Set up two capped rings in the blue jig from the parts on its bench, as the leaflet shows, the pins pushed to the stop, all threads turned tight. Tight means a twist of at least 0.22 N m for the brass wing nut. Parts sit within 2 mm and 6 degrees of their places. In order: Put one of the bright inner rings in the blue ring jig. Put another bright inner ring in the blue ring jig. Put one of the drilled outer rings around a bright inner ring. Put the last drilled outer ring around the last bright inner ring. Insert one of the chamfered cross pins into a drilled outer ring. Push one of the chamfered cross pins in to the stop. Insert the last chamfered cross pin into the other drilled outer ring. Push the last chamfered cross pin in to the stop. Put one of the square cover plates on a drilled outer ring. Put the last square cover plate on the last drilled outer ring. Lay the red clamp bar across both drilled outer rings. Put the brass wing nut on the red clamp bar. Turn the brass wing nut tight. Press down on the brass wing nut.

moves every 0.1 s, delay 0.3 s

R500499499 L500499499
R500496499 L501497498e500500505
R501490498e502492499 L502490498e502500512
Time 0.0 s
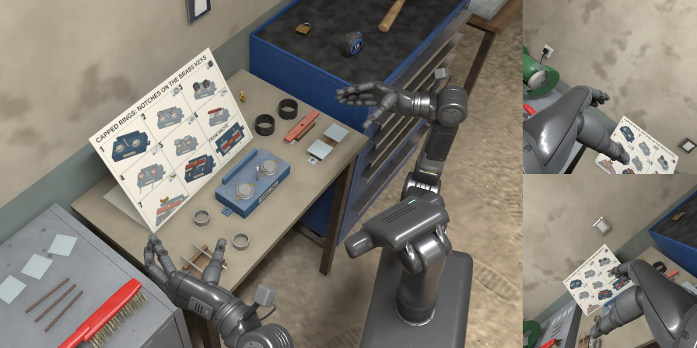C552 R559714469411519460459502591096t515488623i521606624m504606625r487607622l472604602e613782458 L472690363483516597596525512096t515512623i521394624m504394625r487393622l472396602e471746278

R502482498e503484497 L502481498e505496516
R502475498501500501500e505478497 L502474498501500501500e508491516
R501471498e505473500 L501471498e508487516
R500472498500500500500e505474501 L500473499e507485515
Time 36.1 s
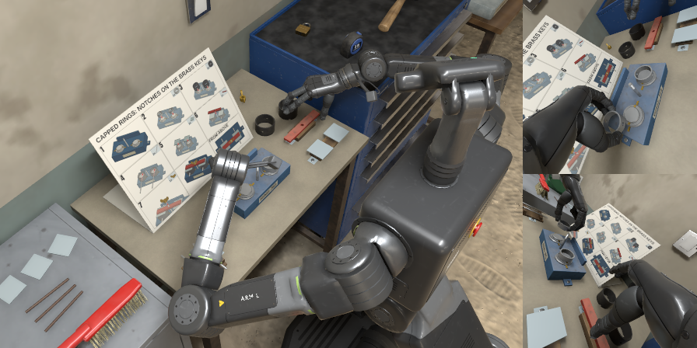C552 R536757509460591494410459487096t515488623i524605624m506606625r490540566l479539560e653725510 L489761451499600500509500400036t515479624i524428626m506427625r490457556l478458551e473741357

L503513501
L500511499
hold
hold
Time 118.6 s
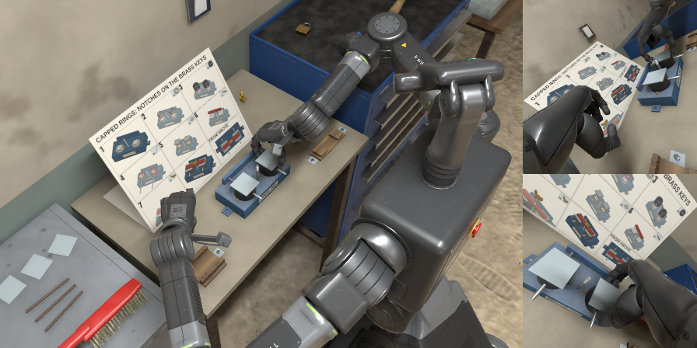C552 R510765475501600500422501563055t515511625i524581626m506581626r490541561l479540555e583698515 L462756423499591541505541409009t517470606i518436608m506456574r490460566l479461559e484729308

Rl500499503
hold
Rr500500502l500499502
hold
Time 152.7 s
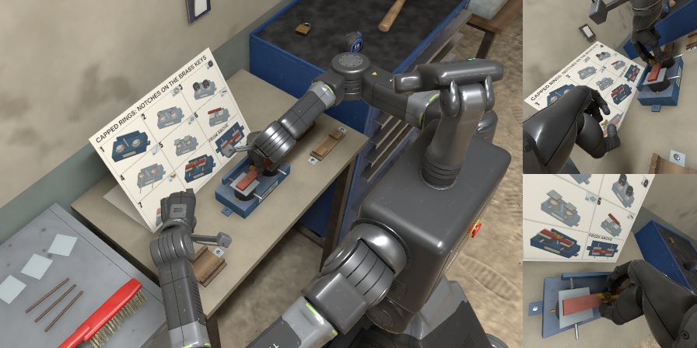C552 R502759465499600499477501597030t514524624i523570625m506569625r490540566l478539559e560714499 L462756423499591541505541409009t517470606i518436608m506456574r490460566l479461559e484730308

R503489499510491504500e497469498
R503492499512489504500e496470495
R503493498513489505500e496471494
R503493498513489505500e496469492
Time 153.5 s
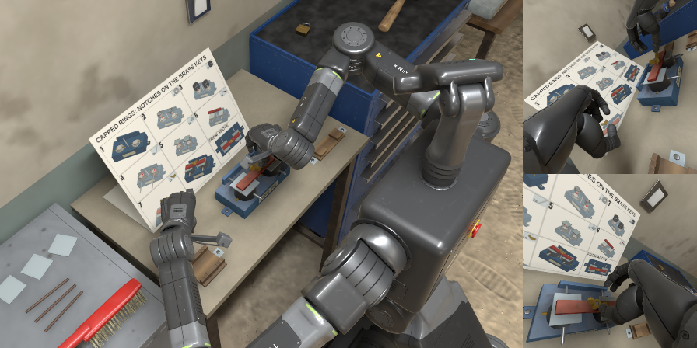C552 R502750464487596523457474586030t514524624i523570625m506569625r490540566l478539559e558690497 L462756423499591541505541409009t517470606i518436608m506456574r490460566l479461559e484730308

hold
hold
hold
hold
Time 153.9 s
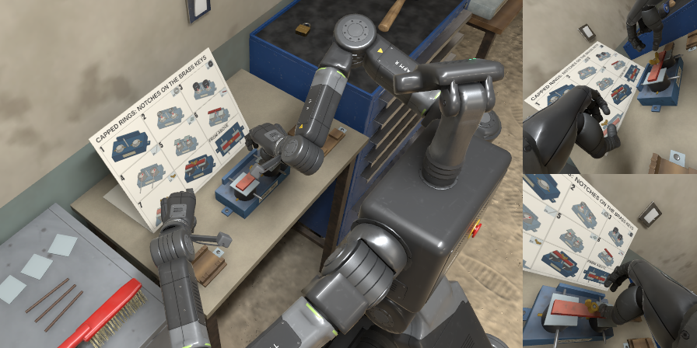C552 R502749465482594529451466580030t514524624i523570625m506569625r490540566l478539559e558685495 L462756423499591541505541409009t517470606i518436608m506456574r490460566l479461559e484730308

Rt503501500i501502501
Rt524512499i501513502m501510503r500499504l501500501
Rt545531488i503541495m501532504r499504528l500499510
Rt549550472i503561479m499562493r495541552l494515537
Rt527559458i502556472m498570475r493593534l483555541
Rt496553460i500529481r494598502l480580515
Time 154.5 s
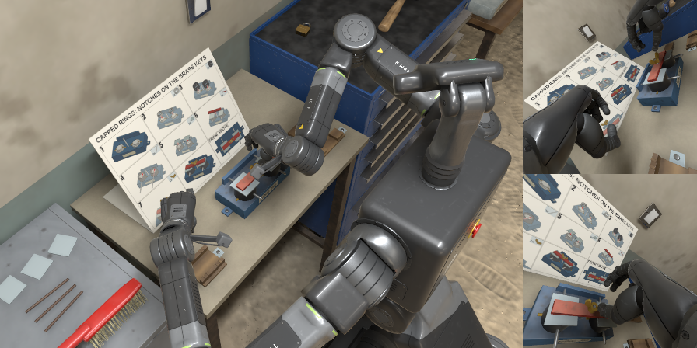C552 R502749465482594529451466580032t529529625i524578627m506575627r490539569l479539560e558685495 L462756423498591541505541409009t517470606i518436608m506456574r490460566l479461559e484730308

Rt488532475i500510492m499522483r497560484l485564492
Rt492513489i499502499r500513492l496528487
Rt500495504i495485513m499487510r500496503l500505496
Rt495482512i491453526m499439522r502466515l502485509
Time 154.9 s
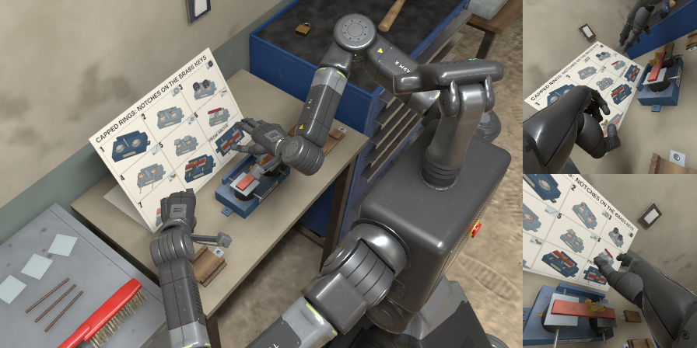C552 R502749465482594529451466580033t565595580i526638602m505649606r483633608l461603600e558685495 L462756423498591541505541409009t517470606i518436608m506456574r490460566l479461559e484730308

Rt485468514i491424524m500403495r505421502l509448511
Rt472458504i496426509m502413461r506413468l516426484
Rt470461494i500456499m503454454r505440450l515441461
Rt478473492i501484497r502480459l511475460
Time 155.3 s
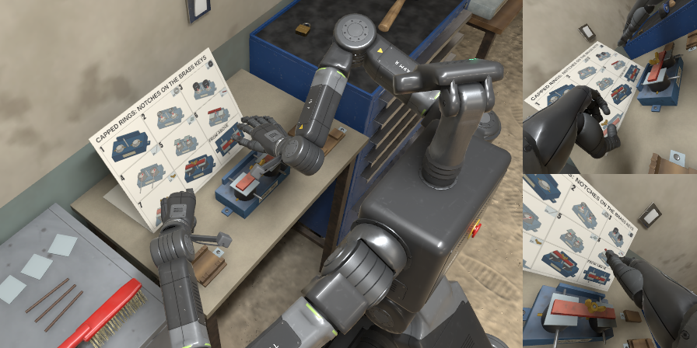C552 R502749465482594529451466580005t556591585i519610622m504612625r484617616l461608597e558685495 L462756423498591541505541409009t517470606i518436608m506456574r490460566l479461559e484730308

Rt490487496i500497499m500498493r501497483
Ri500502501m500499495r500500494l501500494
R501501502t496499497l500500498
R499507507t498499498
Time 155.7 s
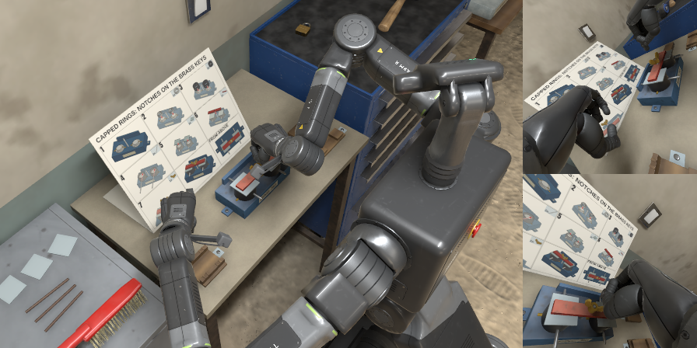C552 R502749465482594529451466580000t529548585i517547624m506544579r490540570l477539563e558685495 L462756423499591541505541409009t517470606i518436608m506456574r490460566l479461559e484730308

R498512511i500499500
R499516511t499499498
R500516508t499500498
R500514504
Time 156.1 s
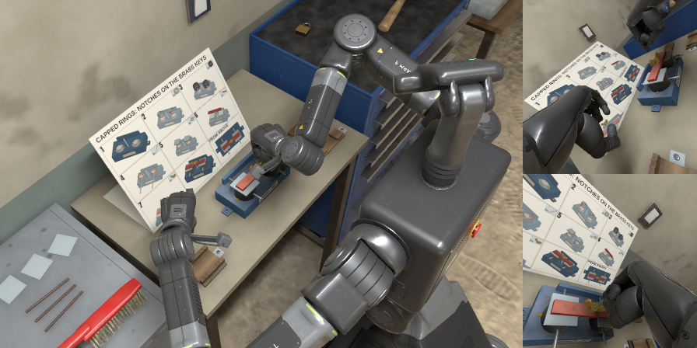C552 R502751466482594529451466580000t523544582i518549625m506543575r490540566l477539560e559687497 L462756423498591541505541409009t517470606i518436608m506456574r490460566l479461559e484730308

R503511501500498500500t499501500
R511506500500492500500
R518501499500486500500t499500500
R520499495500483500500e516489513
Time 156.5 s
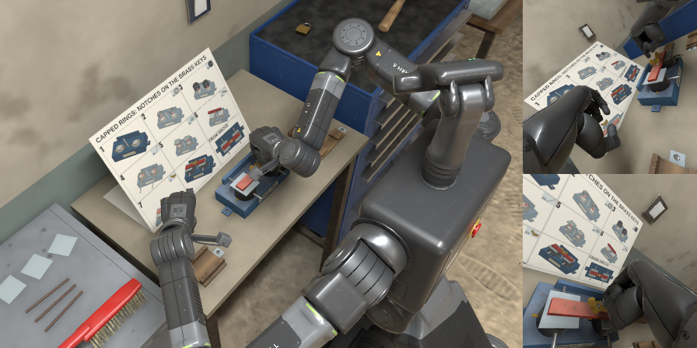C552 R501757469482594529451466580000t522544580i518547624m506543575r490540566l477539560e559691498 L462756423499591541505541409009t517470606i518436608m506456574r490460566l479461559e484730308

R515499489500482500500
R509499484500482500500
R502499482500482500500
R495499484500482500500
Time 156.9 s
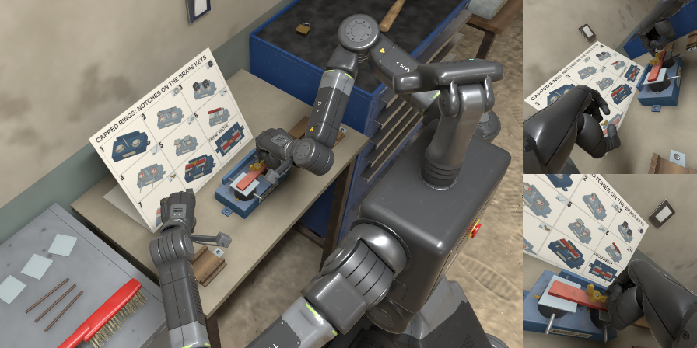C552 R507758467477594526437466570000t521544580i517549625m506543575r490540566l477539560e564688502 L462756423499591541505541409009t517470606i518436608m506456574r490460566l479461559e484730308

R490499489499483500500i500498499e508494505
R485499495499483500500e511493507
R483499502500483501500e514494509
R484499509500483501500i499501501e520493513
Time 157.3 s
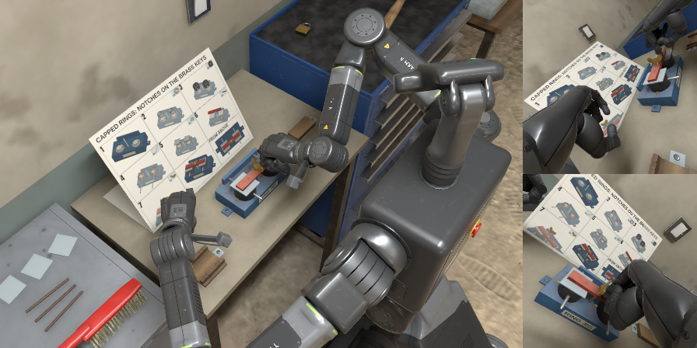C552 R506759461472594519422466552000t521544580i518547624m506543575r490540566l477539560e567686504 L462756423498591541504541409009t517470606i518436608m506456574r490460566l479461559e484730308

R488499515499482500500
R494500520499483500500i499503501
R501499522500483501500i499505502
R508499521500483501500i499506502
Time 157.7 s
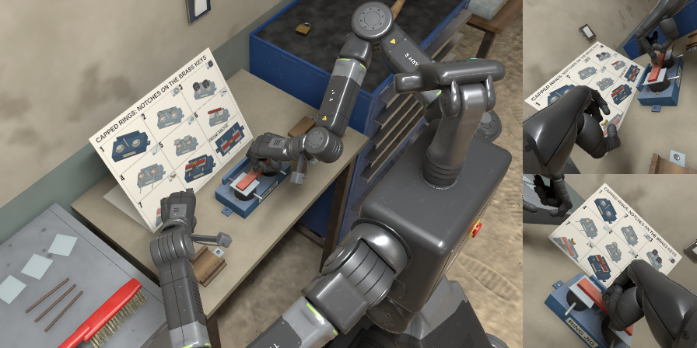C552 R499759461468594512411466531000t521543580i518543623m506543575r490540566l477539560e574684508 L462756423498591541505541409009t517470606i518436608m506456574r490460566l479461559e484730308

R513500519500483500500i499506502
R518500512500483500500i499504501e534496512
R520500503499483500500i499501500
R519500495499483500500i500499500
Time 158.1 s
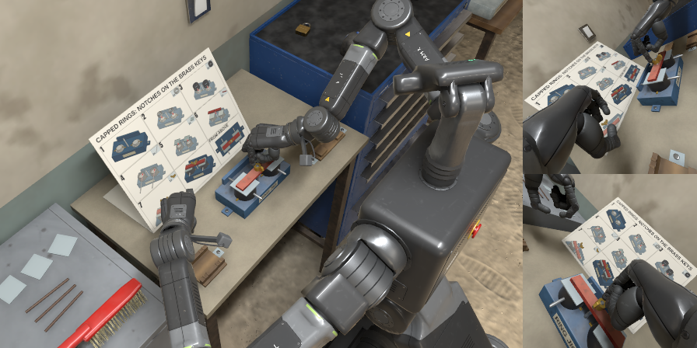C552 R500758468466594504407466509000t521544580i517548624m506543575r490540566l477539560e589683515 L462756423498591541505541409009t517470606i518436608m506456574r490460566l479461559e484730308

R514500489500483500500i500499500
R509500485500483500500i500497499
R502500481499482499500i500495499
R494499482499482499500i500497499
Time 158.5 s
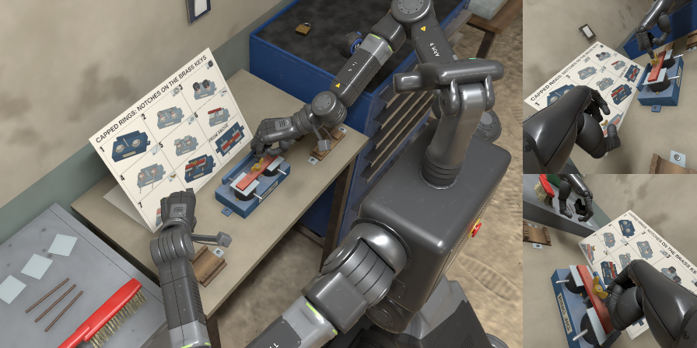C552 R506759468466594495407465486000t521544580i516555627m506543575r490540566l477539560e598682518 L462756423499591541504541409009t517470606i518436608m506456574r490460566l479461559e484730308

R487499486500483500500i500499500
R483499494500484501500i499500500
R482499501500487500500i500501500
R483499509500493500500i499504501
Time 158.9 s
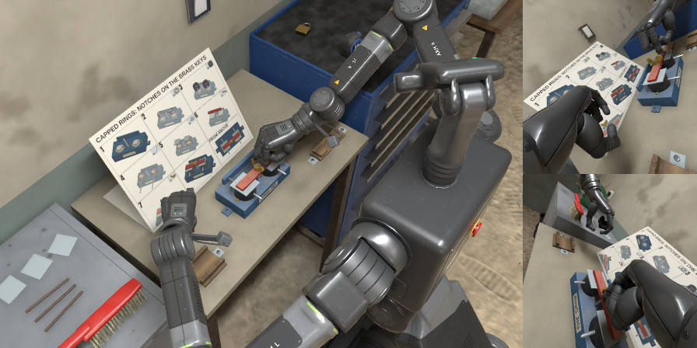C552 R506759462469594487413466464000t521544580i517547624m506543575r490540566l477539560e595681517 L462756423498591541505541409009t517470606i518436608m506456574r490460566l479461559e484730308

R487499514
R493500518i499507503
R499500521i499506502
R507500520i499504501
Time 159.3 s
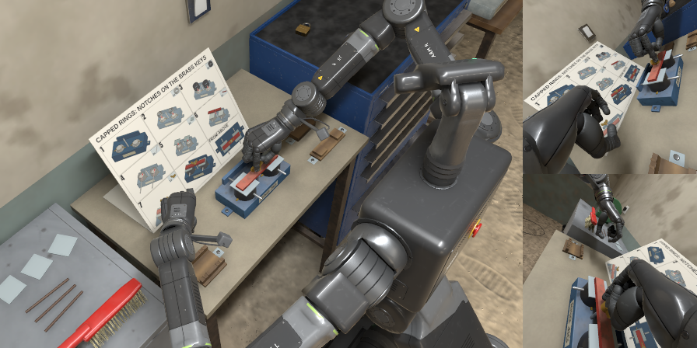C552 R499759462471594482420466451000t521544580i518544623m506543575r490540566l477539560e590681515 L462756423498591541505541409009t517470606i518436608m506456574r490460566l479461559e484730308

R514500515i499501500
R518499509i500499500
R519499501i500497499
R518499493i501494498
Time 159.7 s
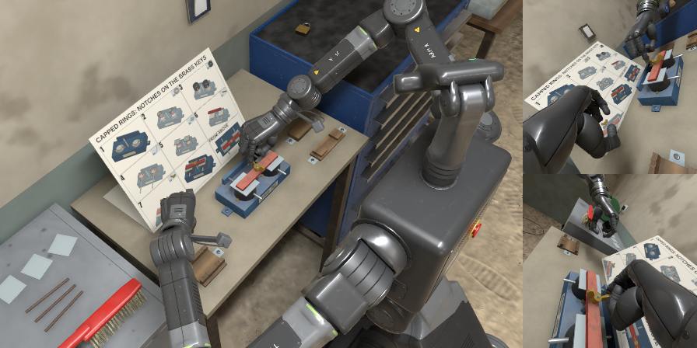C552 R499759469471594483419466451000t521544580i516554626m506543575r490540566l477539560e594681517 L462756423499591541505541409009t517470606i518436608m506456574r490460566l479461559e484730308

R515500487i501494498
R510500482i501493498
R503500480i501495499
R495499480i501495499
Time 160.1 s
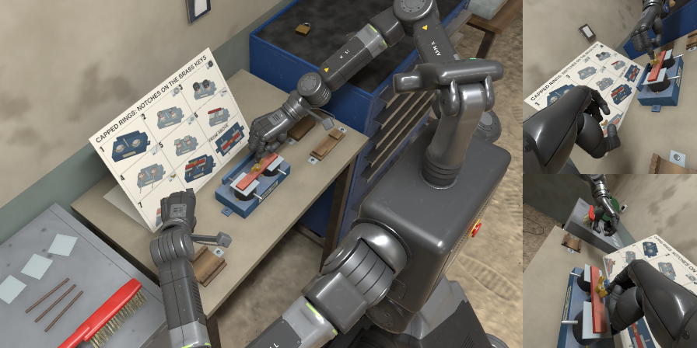C552 R506759469470594483419466452000t521544580i516554626m506543575r490540566l477539560e599681518 L462756423499591541505541409009t517470606i518436608m506456574r490460566l479461559e484730308

R488499485i500497499
R483499493i500500499
R485499498
R490499500i499504501
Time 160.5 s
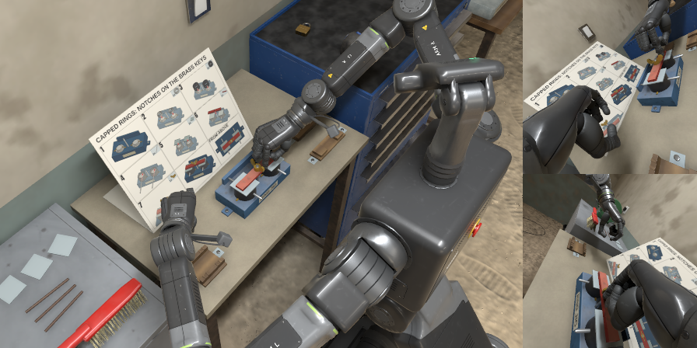C552 R506759462471594483419466452000t521544580i518545624m506543575r490540566l477539560e594681517 L462756423498591541505541409009t517470606i518436608m506456574r490460566l479461559e484730308

Ri499504502
Ri499504502
Ri499503502
Ri500501501
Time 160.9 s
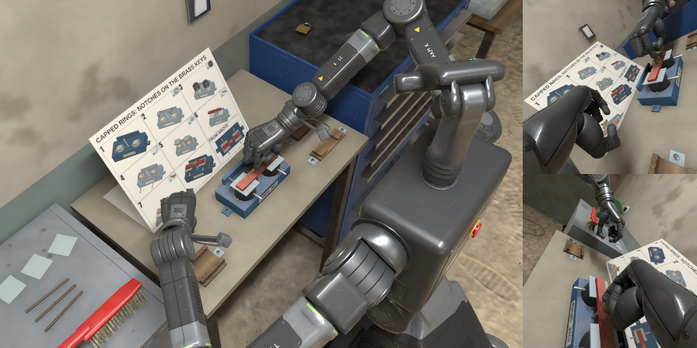C552 R501759461471594483419466452000t521544580i518541621m506543575r490540566l477539560e590681515 L462756423498591541505541409009t517470606i518436608m506456574r490460566l479461559e484730308

R497500504
R492500509
R492500515
R495500519
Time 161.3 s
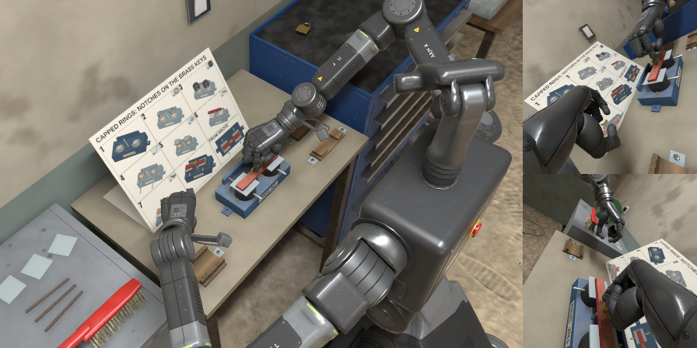C552 R501759461471594483419466452000t521544580i518542622m506543575r490540566l477539560e590681515 L462756423498591541505541409009t517470606i518436608m506456574r490460566l479461559e484730308

R502500521
R508500521
R513501516500500500500i499499500
R518501508
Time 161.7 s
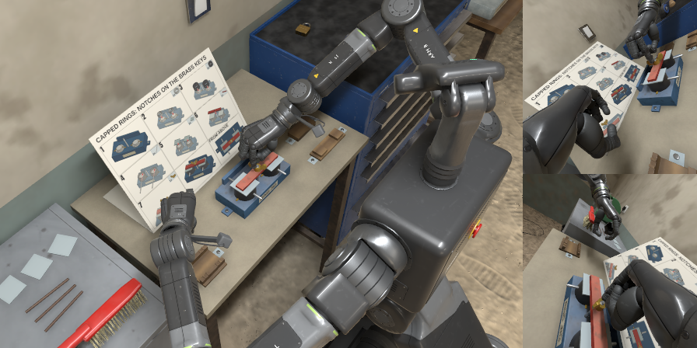C552 R498759465471594482419466451000t521544580i519542622m506543575r490540566l477539560e591681516 L462756423498591541505541409009t517470606i518436608m506456574r490460566l479461559e484730308

R520500499
R519499492i500497498
R514499486
R508499482i500498499
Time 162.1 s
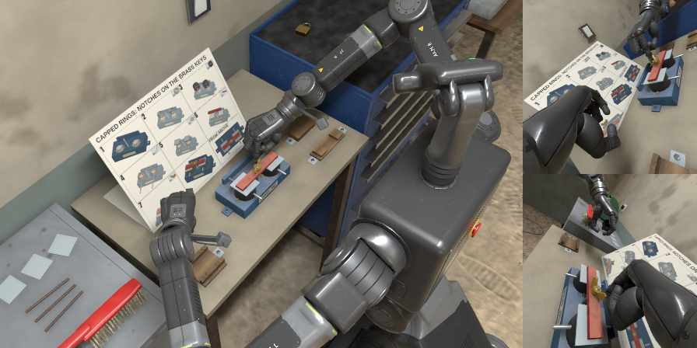C552 R503760471471594482419466452000t521544580i517547624m506543575r490540566l477539560e597681518 L462756423499591541505541409009t517470606i518436608m506456574r490460566l479461559e484730308

R500499482
R494499483
R488499488i500498499
R484499493
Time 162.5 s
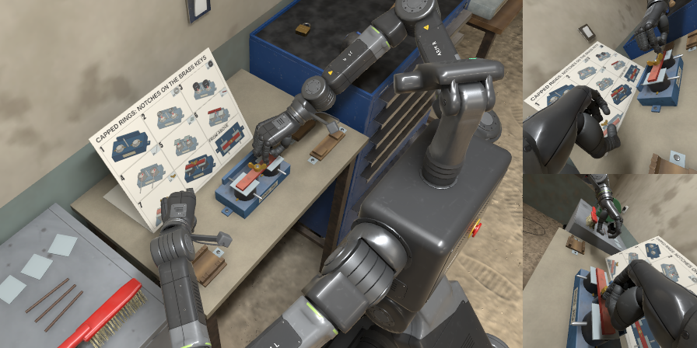C552 R507759465471594482419466452000t521544580i518544623m506543575r490540566l477539560e597681518 L462756423498591541504541409009t517470606i518436608m506456574r490460566l479461559e484730308

R483499501
R484500508
R487500515i499503502
R492500519i499503502
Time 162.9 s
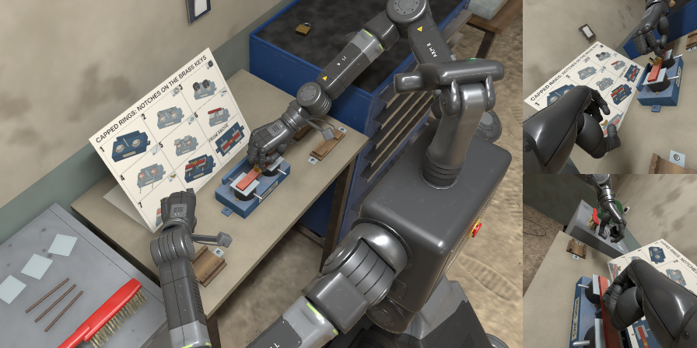C552 R502759460471594482419466451000t521544580i519538620m506543575r490540566l477539560e591681516 L462756423498591541505541409009t517470606i518436608m506456574r490460566l479461559e484730308

R498500521
R503501522i499502500
R507502519i499502500
R510503516i499503501
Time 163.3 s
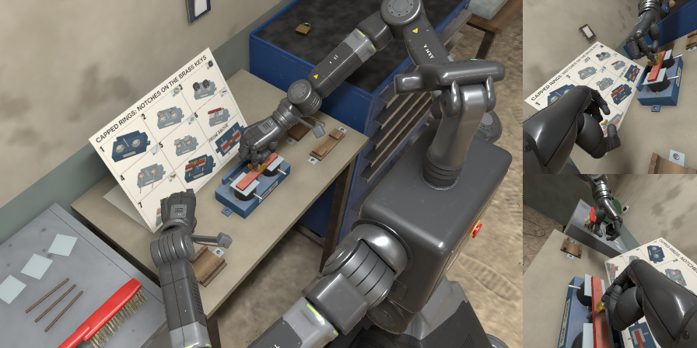C552 R498759464472594482420466451000t521543580i518541622m506543575r490540566l477539560e590681515 L462756422498591541505541409009t517470606i518436608m506456574r490460566l479461559e484730308

R511503513i499503501
R512503510i499502500
R510503508i500498499
R506502506i501491497
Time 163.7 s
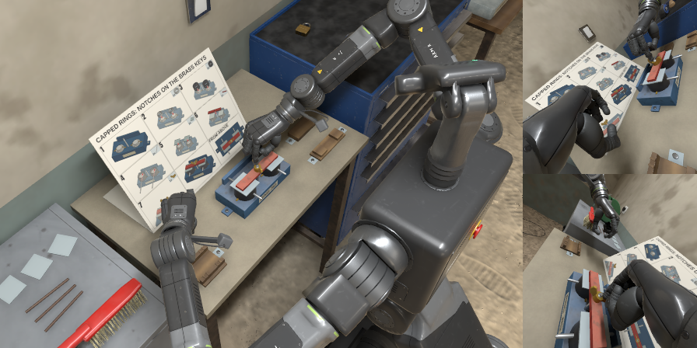C552 R502759467471594481420466451000t521544580i517550625m506543575r490540566l477539560e595681517 L462756422498591541505541409009t517470606i518436608m506456574r490460566l479461559e484730308

Ri502487496
Ri502485495
Ri503483495
R502502505500502500500i503482494
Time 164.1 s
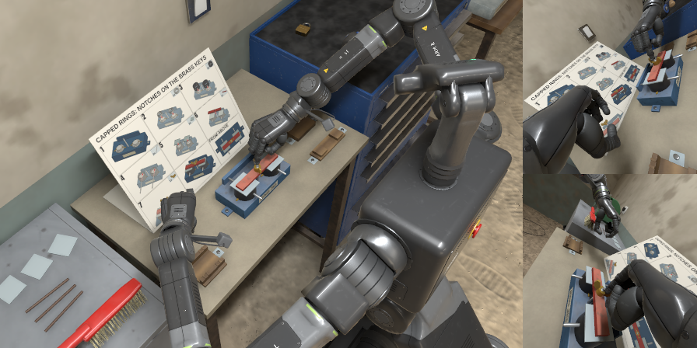C552 R505759468471594482420466451000t521544580i515559627m506543575r490540566l477539560e597681518 L462756423498591541504541409009t517470606i518436608m506456574r490460566l479461559e484730308

R504502504500508500500i503481493
R506502503500515500500i503481493
R507502503501518500500e505499501
R507502503501519499500e501500500
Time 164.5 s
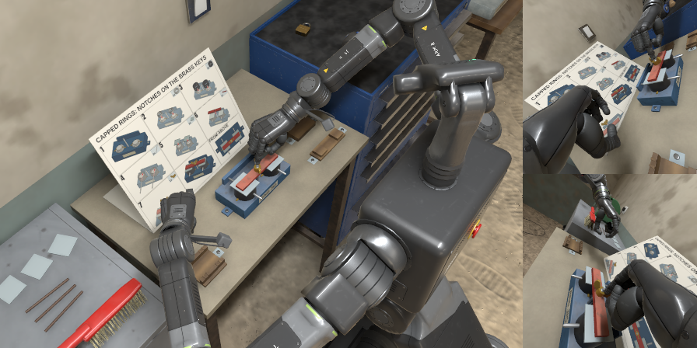C552 R504759468470594482419465452000t521544580i516556627m506543575r490540566l477539560e598682518 L462756423498591541505541409009t517470606i518436608m506456574r490460566l479461559e484730308

R506502501500518499500e498502500
R506502501500518499500e495503499
R506502500500518500500e493504499
R507502500500518499500i502482493e489504497
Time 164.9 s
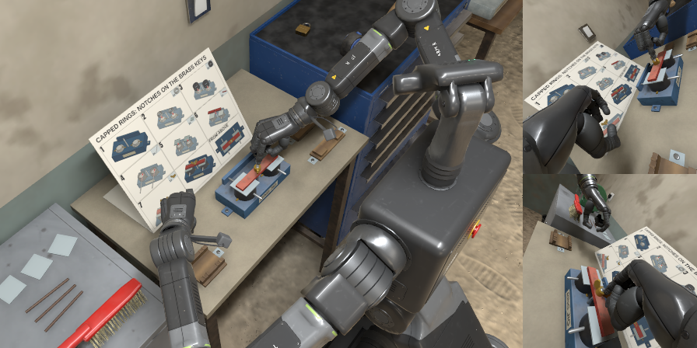C552 R505759468467594490410465472000t521544580i517556627m506543575r490540566l477539560e599683518 L462756423499591541505541409009t517470606i518436608m506456574r490460566l479461559e484730308

R507502499500518499500e488504498
R506502499500518499500e482504495
R507503499500519499500e480504494
R507502499500518499500
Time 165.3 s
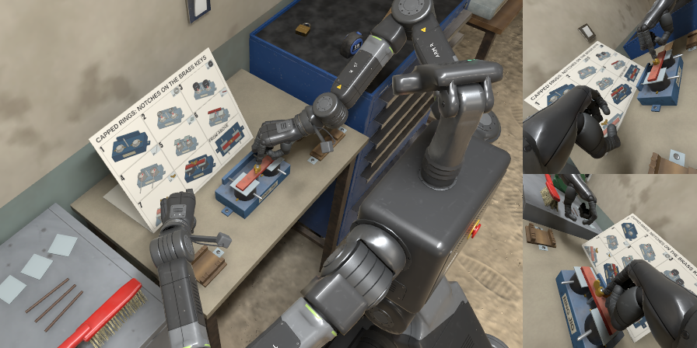C552 R506759467465594498406465494000t521544580i517556627m506543575r490540566l477539560e595684518 L462756423499591541505541409009t517470606i518436608m506456574r490460566l479461559e484730308

R507503498500518499500i502482493
R507502498500518499500
R507502498500519499500
R507502498500519498500e471505486
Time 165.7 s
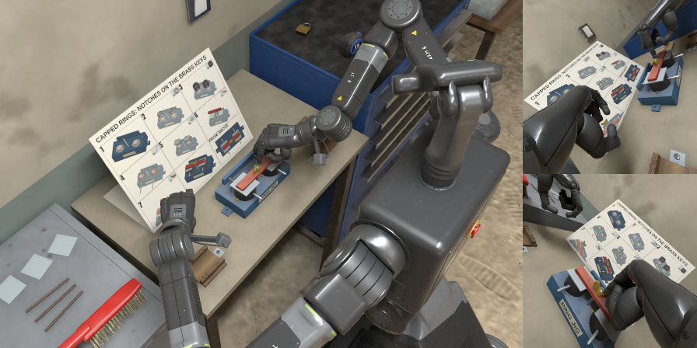C552 R506759466465594506408465517000t521544580i517556627m506543575r490540566l477539560e587686515 L462757423499591541505541409009t517470606i518436608m506456574r490460566l479461559e484730308

R506502498500518498500e471505485
R506502498500516499500e474504485
R507502498500511499500e483505490
hold
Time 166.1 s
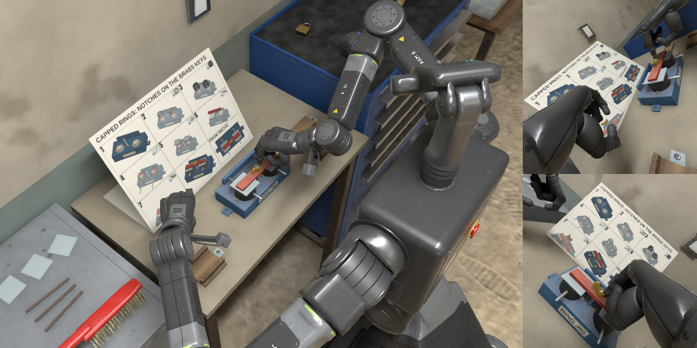C552 R506759465468594514415465540000t521544580i516556627m506543575r490540566l477539560e576688511 L462756423499591541505541409009t517470606i518436608m506456574r490460566l479461559e484730308

hold
hold
R507502497500507499500
R506502493500514499500
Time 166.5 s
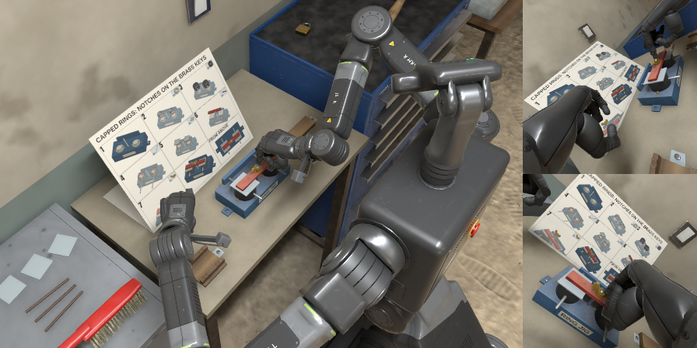C552 R506759464470594518420465549000t521544580i516556627m506543575r490540566l477539560e572689508 L462756423499591541505541409009t517470606i518436608m506456574r490460566l479461559e484730308

R504502491500518498500
R502502490499518498500e472511477
R500502489499517499500e474511477
R499502488499516499500e476512477
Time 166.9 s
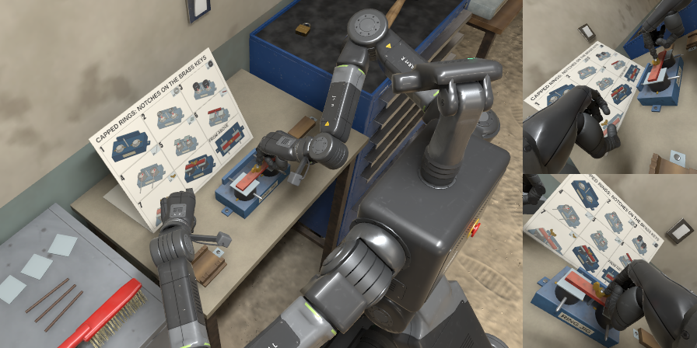C552 R506759464472593522427465558000t521544580i515558627m506543575r490540566l477539560e566692504 L462756423499591541505541409009t517470606i518436608m506456574r490460566l479461559e484729308

R499501490499510499500
hold
R501501493
R501501493499499500500
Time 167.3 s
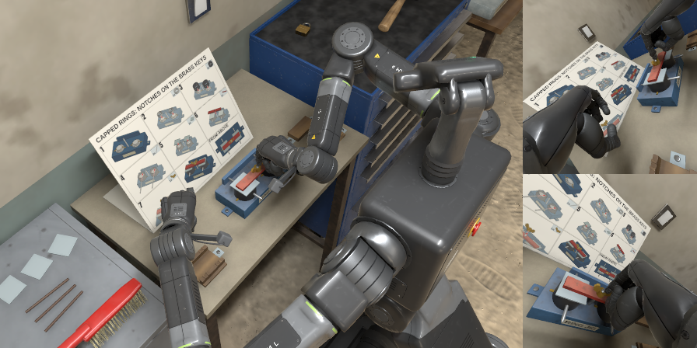C552 R505759462479594528443465574000t521544580i515561628m506543575r490540566l477539560e558695497 L462756424498591541504541409009t517470606i518436608m506456574r490460566l479461559e484729308

hold
R501501492
hold
R502501495
R505501501
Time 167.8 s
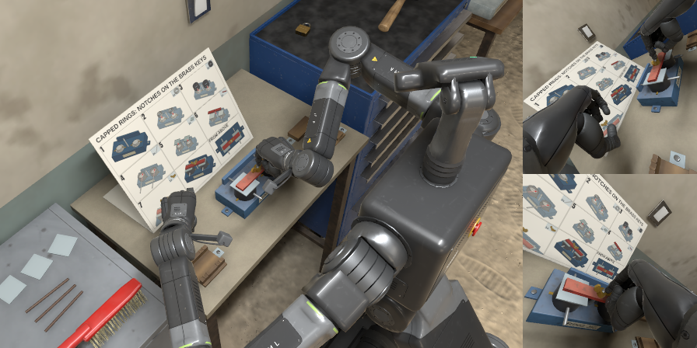C552 R505759462479594529445465575000t521544580i515561628m506543575r490540566l477539560e557695497 L462756423498591541504541409009t517470606i518436608m506456574r490460566l479461559e484729308

R508501506
R511501509
R512498509
R512492508
R512487506e506489505
